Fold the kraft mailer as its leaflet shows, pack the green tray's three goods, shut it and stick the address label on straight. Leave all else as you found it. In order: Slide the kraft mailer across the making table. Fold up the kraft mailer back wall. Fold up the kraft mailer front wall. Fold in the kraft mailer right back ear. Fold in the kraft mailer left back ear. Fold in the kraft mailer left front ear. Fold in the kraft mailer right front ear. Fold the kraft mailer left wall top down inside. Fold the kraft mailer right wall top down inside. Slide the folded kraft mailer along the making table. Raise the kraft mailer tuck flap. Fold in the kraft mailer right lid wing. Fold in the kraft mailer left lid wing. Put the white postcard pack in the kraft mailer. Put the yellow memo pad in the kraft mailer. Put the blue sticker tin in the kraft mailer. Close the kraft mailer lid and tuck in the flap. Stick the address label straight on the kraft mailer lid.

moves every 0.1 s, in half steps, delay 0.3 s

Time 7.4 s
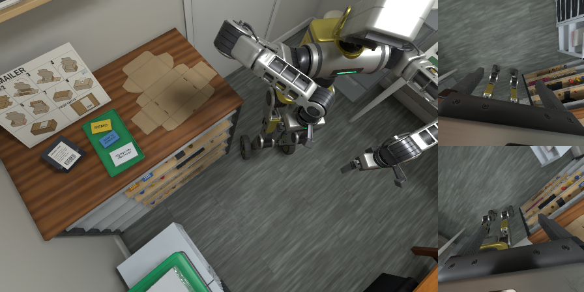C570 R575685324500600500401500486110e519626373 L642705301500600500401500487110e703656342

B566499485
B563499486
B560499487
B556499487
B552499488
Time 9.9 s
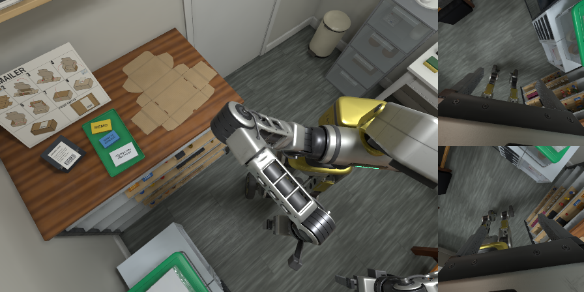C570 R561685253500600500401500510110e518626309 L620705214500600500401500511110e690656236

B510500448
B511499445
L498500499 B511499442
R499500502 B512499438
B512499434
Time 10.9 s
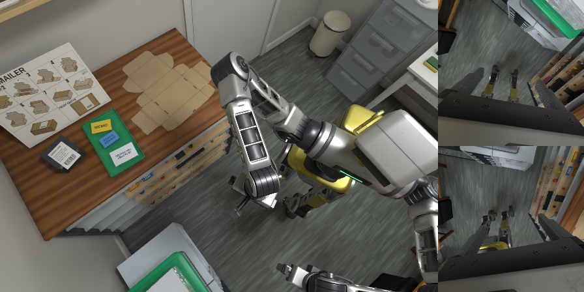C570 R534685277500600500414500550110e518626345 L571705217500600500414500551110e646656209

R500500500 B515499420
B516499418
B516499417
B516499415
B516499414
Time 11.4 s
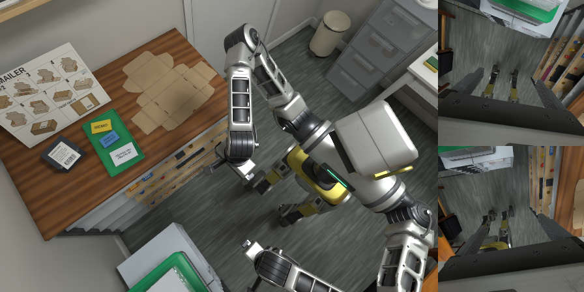C570 R522685300500600500432500574110e526626370 L540705232500600500432500574110e610656202

L500500503 B516499414
B517498414
B517498413
B517499413
B516499414
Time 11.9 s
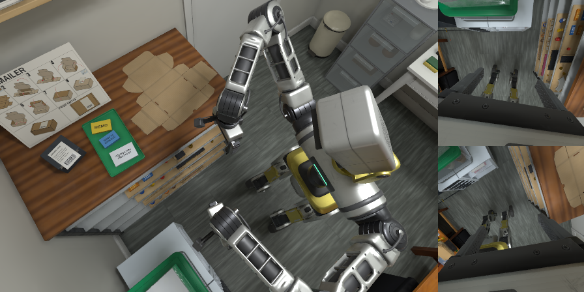C570 R518685328500600499459500591110e544626392 L513705257500600500459500591110e569656207

B516499415
B516499415
B516499416
B516499418
B515499420
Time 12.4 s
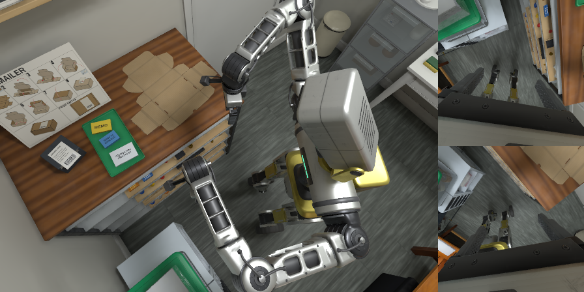C570 R522685356500600499491501600110e568626409 L495705291500600500491500600110e532656225

B515499421
B515498423
B514499426
B514499429
B513499431
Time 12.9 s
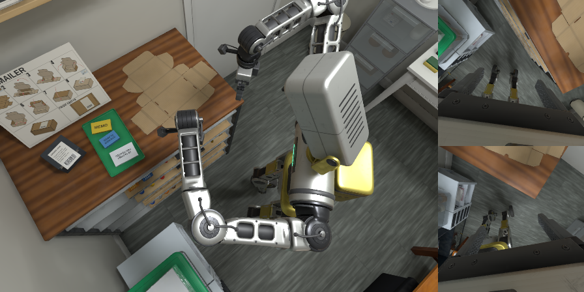C570 R534685379500600500522500598110e594626416 L489705326500600500522500598110e504656252

B513499434
L500500500 B512500437
B511500441
B510499444
B510499448
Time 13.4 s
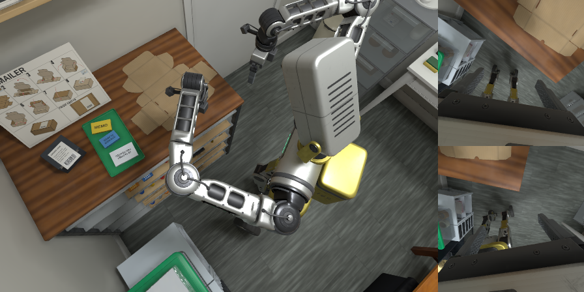C570 R550685396500600500547501588110e618626415 L492705356500600500547500588110e487656282

L500500500 B510500452
B509500456
B507500460
R500500500 B506499465
B506500469
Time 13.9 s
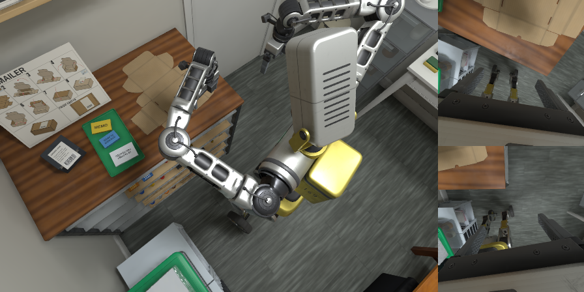C570 R565685406500600500563500577110e635626411 L500705378500600500563500577110e480656307

B506500473
B504500478
R498500499 L498500499 B503500483
B502500487
B502500491
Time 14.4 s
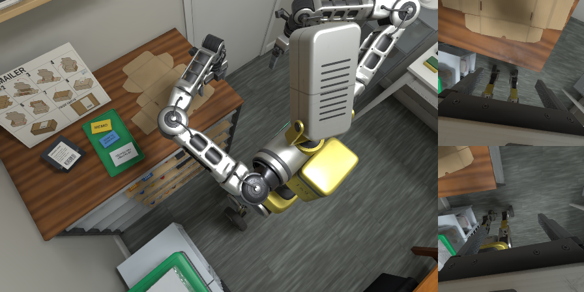C570 R574685410500600500572500569110e646626406 L506705390500600500572500569110e478656323

hold
hold
hold
hold
hold
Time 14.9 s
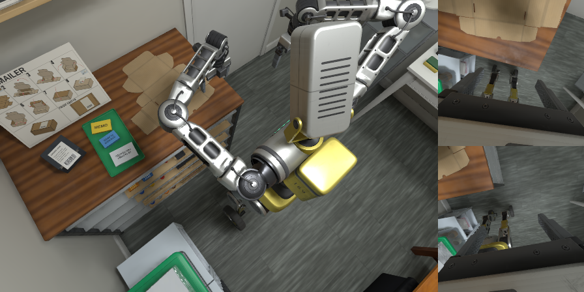C570 R577685411500600500575500567110e649626404 L509705393500600500575500566110e478656328

hold
R500500500499502502500
R497502500496506505500
R493502499492512509500
R490502499488518514500e514510499
R487502500484526518500e521514497
R483502499479532522500e526522501
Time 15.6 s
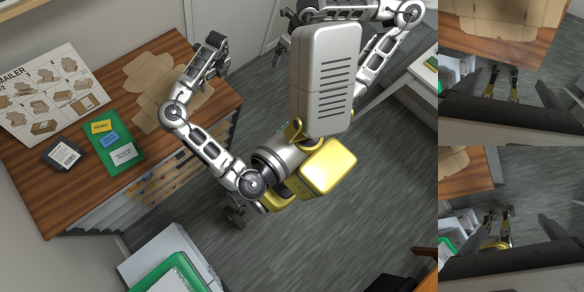C570 R577685410497600498577503564110e650627405 L509705393500600500575500566110e478656328

R477500499472538526500e529528503
R472498505468544531500e534534503
R467494508461552533500e537542503
R464488514455556535500e537548503
R461482522448560537500e537556506
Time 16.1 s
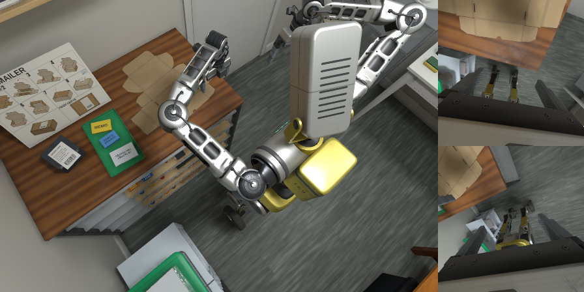C570 R572685410478596484587527541110e655631404 L509705393500600500575500566110e478656328

R457478532441564539500e536562507
R458476543432566539500e533570507
R459474554422568539500e528576508
R463478565412568538500e522582508
R466488576405566537500e516590509
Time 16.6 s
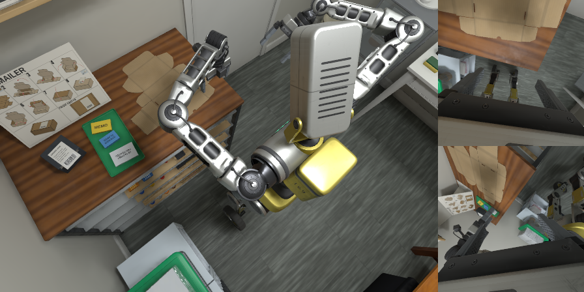C570 R562681415435570469576559473110e665645406 L509705393500600500575500566110e478656328

R469502586399562535500e504594514
R469520589392558531500
R464544588384552528500e483590517
R458572580380548524500e470592519
R448596564375544520500
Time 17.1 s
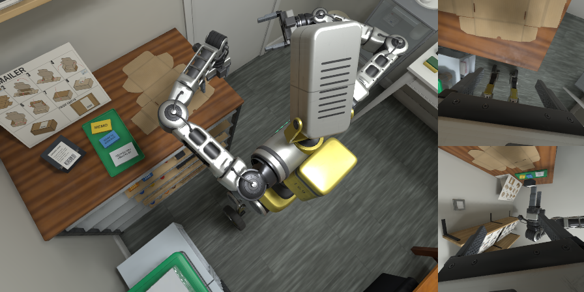C570 R553677434403518485518517403110e670668408 L509705393500600500575500566110e478656328

R441620542375538514500
R429636518376536507500
R422632505384536501500
R423614495396536495500
R429598487408534487500
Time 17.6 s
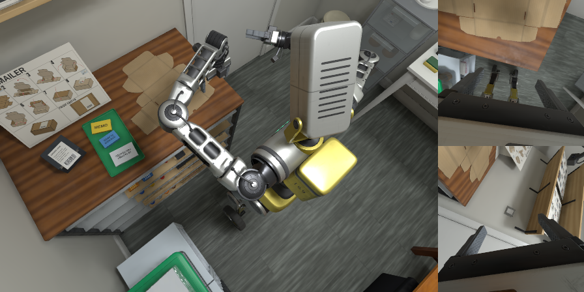C570 R540699453402502522486417446110e660693414 L509705393500600500575500566110e478656328

R436586477418534482500e415524522
R443574465424532478500e412512523
R450564454427534475500e411502521
R460554455427538475500e412490520
R473540464430544477500e421476519
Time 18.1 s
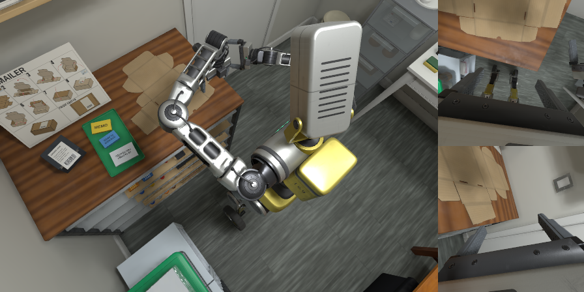C570 R520729451414537536479411541110e638706420 L509705393500600500575500566110e478656328

R484526473436548480500e432470515
R491514477445550482500e440470512
R495506478452550483500e444466510
R500502476459548481500e448464508
R503496479464546480500e452462507
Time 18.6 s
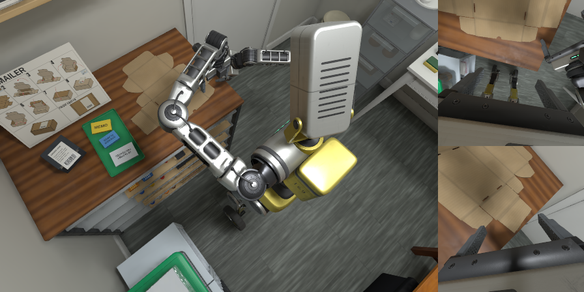C570 R510742440438574526493462592110e616702425 L509705393500600500575500566110e478656328

R505492478470544480500e455464504
R508488481476542482500e462468502
R509486484480538483500e466470500
R509486487485534484500e467472498
R509486487489528485500e470472498
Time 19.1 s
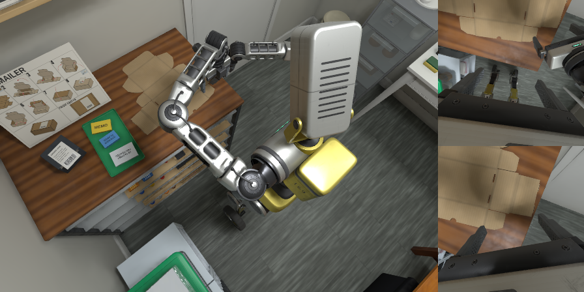C570 R510742434463591517533496594110e603693427 L509705393500600500575500566110e478656328

R508486488490524487500e476476498
R508486491493520489500e483478499
R507488495497516492500
R505492497497512495500
hold
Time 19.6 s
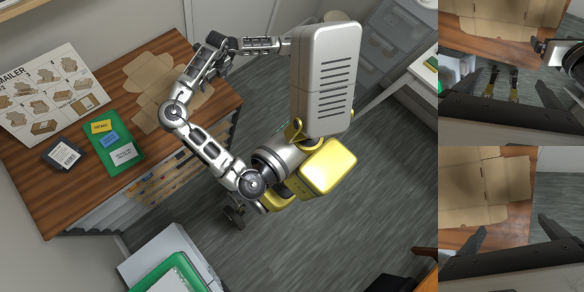C570 R513738430483598512561501579110e594684426 L509705393500600500575500566110e478656328

R501500498500502497500
R500500500
R498500499500500500500
hold
hold
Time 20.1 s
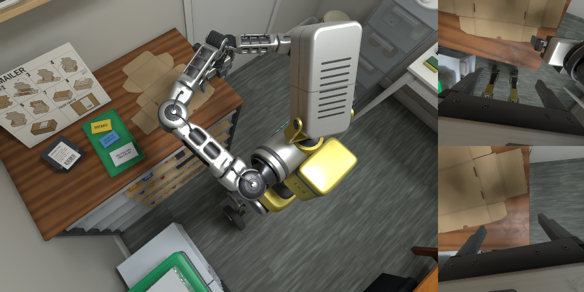C570 R514737429487599512567500574110e593683426 L509705393500600500575500566110e478656328

L503500500
L507496498500498494500
L515492495499496489500
L521488491501492483500
L532486493502488476500
L550488500501480464500
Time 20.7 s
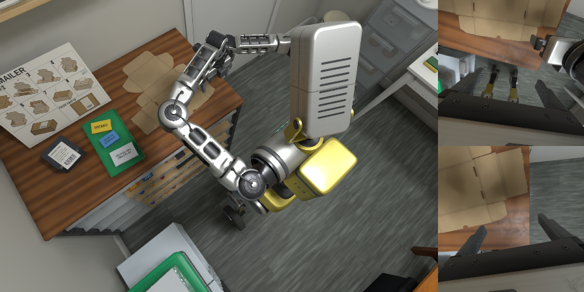C570 R514737429487599512567500574110e593683426 L509704393502600500574499567110e478656328

L567488510500470450500
L575480514498462441500
L578464517493456431500
L575446520485452425500
L566426525478448415500
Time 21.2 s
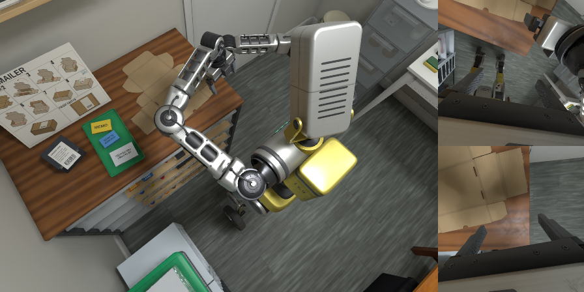C570 R514737429487599511567500574110e593683426 L521701393530595504559479578110e475661326

L548408527469444407500
L524396534458444401500e487554476
L498392546449444396500e490552475
L467398561440446388500e494558476
L429412568431450381500e498566477
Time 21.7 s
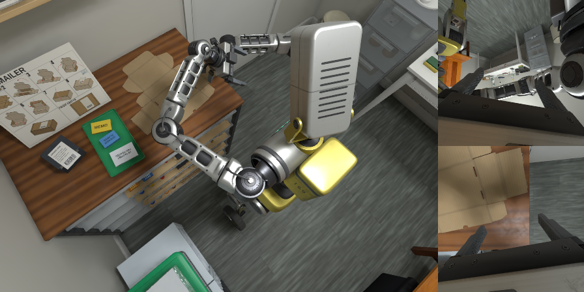C570 R514737429487599511567500574110e593683426 L539684399582553519495474596110e471675323

L390430574426454374500
L358458574421460367500
L331496569421466362500
L313538559423472356500
L306582545427474351500
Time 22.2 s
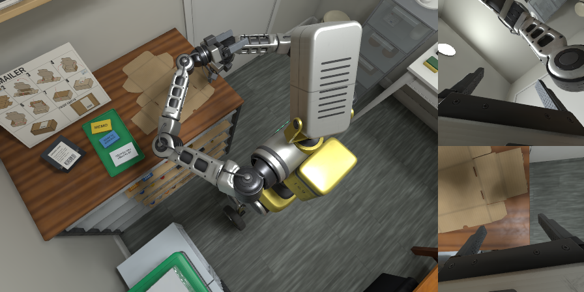C570 R514737429487599511567500574110e593683426 L526659415581480555466559573110e470691316

L317610536435470366500
L335614530442462401500
L350608519446456428500
L360608501448454437500
L372610480450454442500
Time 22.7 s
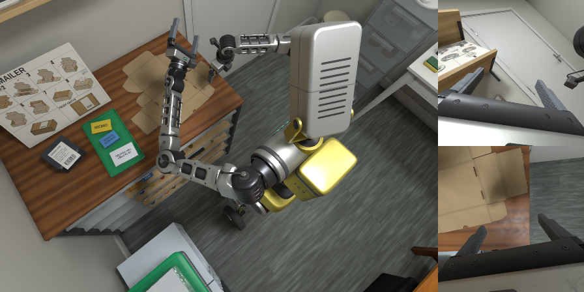C570 R513737429487599512567500574110e593683426 L477672429515467593562576517110e471705307

L386606464456456444500e488478495
L404604449459456447500e488478495
L418596438459456449500e491480495
L433588430462458452500e493482496
L447578426467460456500e493482496
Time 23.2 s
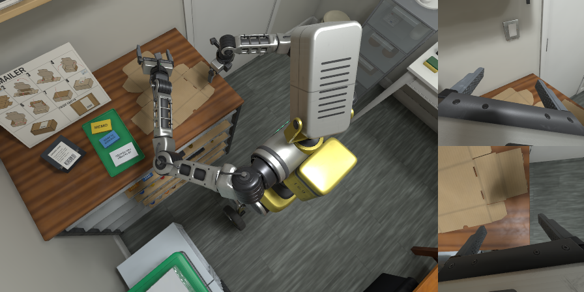C570 R514737429487599512567500574110e593683426 L441701428469518593591535523110e469701306

L460568427468462460500e494484495
L472556428472464465500e494486498
L482548432475468468500e494486498
L487538439478472473500e496488499
L493530447481476479500e496490499
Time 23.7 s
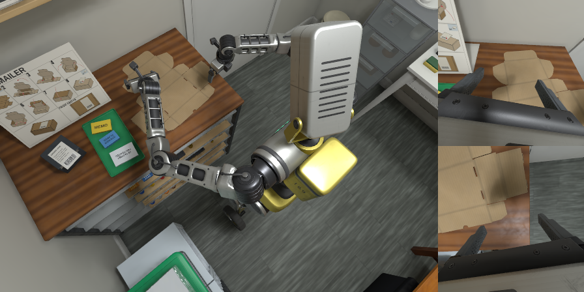C570 R514737429487599512567500574110e593683426 L424724409456563564586508551110e466696304

L496524455484480481500e497492497
L499516465487486484500e498492499
L500510476491490489500
L499506486494494495500
L500504494
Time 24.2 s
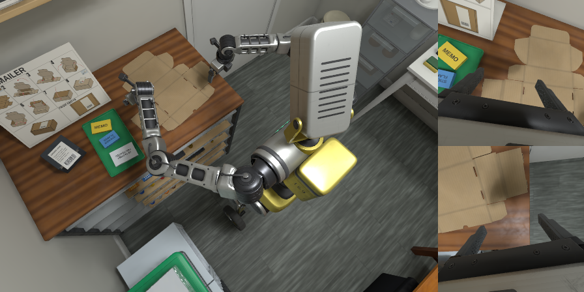C570 R514737429487599511567500574110e593683426 L421735392461584538570500572110e465693303

hold
hold
R489530509500500500460 L489532507500498500460
R477562517500500500460 L480564514500498500460
R475580520500500500460 L477580517500500500460
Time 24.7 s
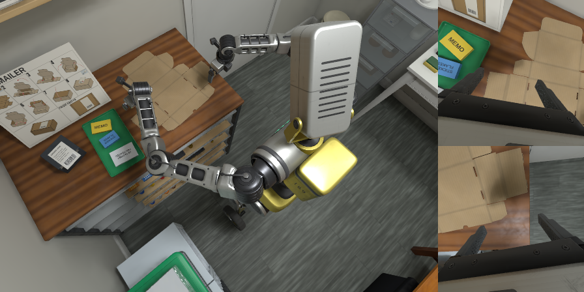C570 R514737429487599512567500574110e593683426 L421736390463587533567500574110e465693303

R479578519502498501460 L480576514502500501460
R485578514502498501460 L485576511502498501460
R488574511502500501465e480528483 L490574512500500500462
R492556506 L494554508500500500500
R497532503 L497532503
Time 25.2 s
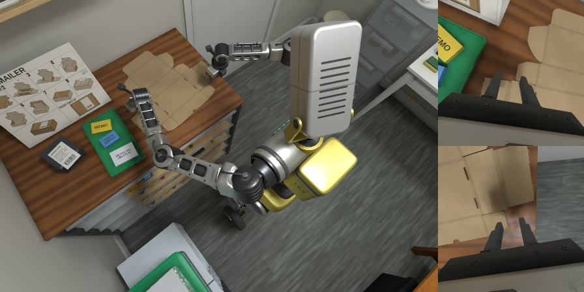C570 R508756434487598512566500575024e587692422 L415755393463587533566500575028e471699312

R500520500 L500520500
R500516500 L500516500
L500516500
R500518500
hold
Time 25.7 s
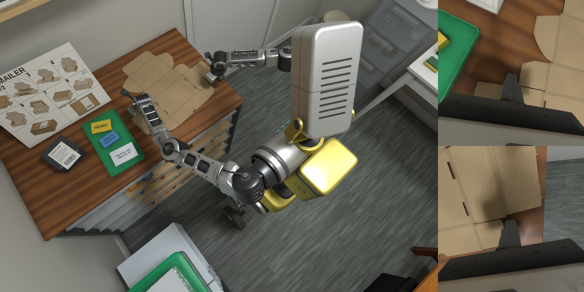C570 R507764435486598512567500575000e585696420 L415763394462586534566500575000e474701317

hold
R506510490 L516508500498502499500
R514504478498502499500 L533502499498504499500
R535502465497504497500 L551502493
R555502460496506499500 L559502487500506497500e483510452
R560502464497506500500 L557502486500508497500e485508453
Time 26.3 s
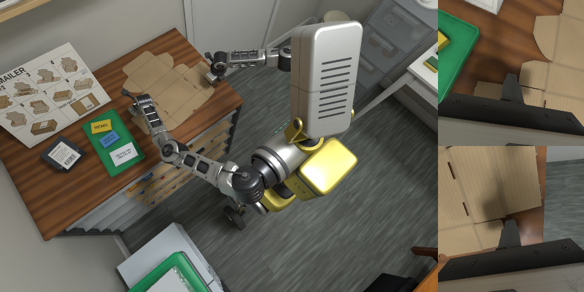C570 R507764434486598513567500574000e585696420 L415763394461586534567501575000e474702316

R558502466500506500500 L556502487500506497500e488508458
R558502466498506499500e549496516 L557502486500506497500e491508464
R560502467498506499500 L557502486498506499500
R560502467498504499500 L557502486498506499500
R558502466498504499500 L557502486501506498500
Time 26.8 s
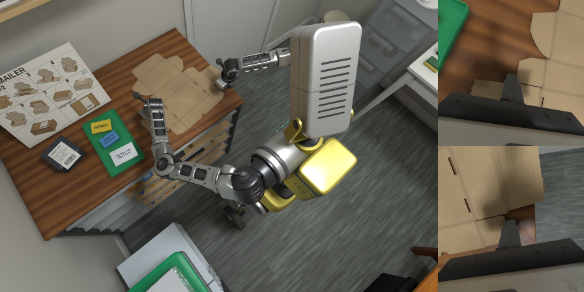C570 R521764425487598513571500571000e598696425 L429763390464586536570500571000e470705303

R557502467500504500500 L555502484501506498500
R557502467500506500500 L555502484
R557502470 L555502484498504499500
R557502470497504500500 L555502484498506499500
R557502470498504499500 L557502483
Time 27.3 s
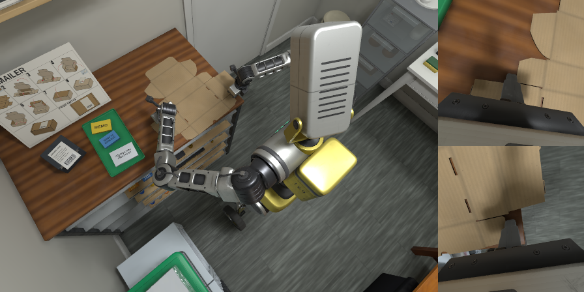C570 R537764416488598514574500568000e611696427 L444763386466586538574500568000e468707295

R557502470498504499500e538494498 L557502483500504497500
R554500470500504500500e541492498 L554502483500504497500
R552500473500504500500e539494497 L552502482500504500500
R542500478 L544502485
R530500486 L530502489e498498493
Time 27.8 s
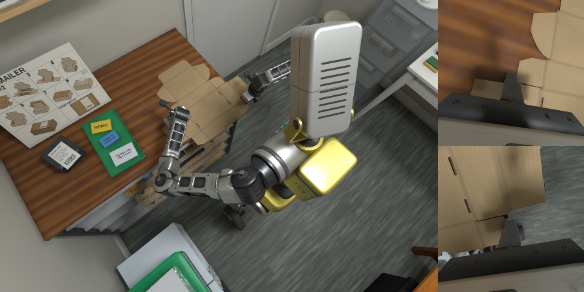C570 R555764407488598514577500564000e626695427 L460763381468586538576500565000e469709289

R524496494 L507500495
R523490498 L486492498
R514472502 L482472500
R504452501 L497452500
R500438503 L527450496
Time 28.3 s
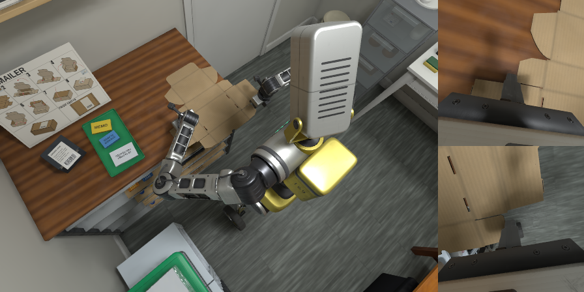C570 R563764403489598514577500564000e633694426 L466763378468586539577500564000e469710287

R499430502499500502500 L553460493502500501540
R497426503494502510500 L576482488503500503540
R494428508486504520500 L590502487505500504540
R480438520480506530500 L595512487506500505540
R469450534475508539500 L594512488506500505540e520530523
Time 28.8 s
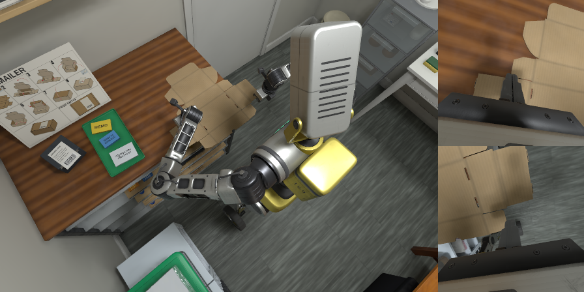C570 R564749403487598513577502564000e636689427 L473752377467586540577500564016e467707287

R458468546472508542500 L594510488505500504540
R453484552472508542540 L594510488506500505500
R450494555472508542540 L595512487506500505500
R449498557474508543540 L591510486505500504500
R451500558474508543540 L574508490505500504500
